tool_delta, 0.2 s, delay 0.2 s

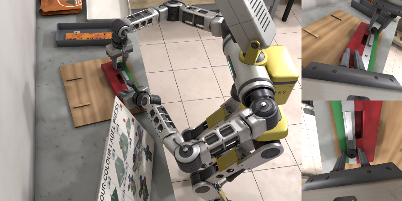R -76 1263 1267, 0 100 0, -84 -1 -54, 37. L -52 1265 1098, -54 52 66, 77 0 63, 14. Base. Camera 1314, 4 77 64, 100 -5 0

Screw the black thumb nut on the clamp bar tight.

R499501501500500499477 L491499504500497500500 B500500500
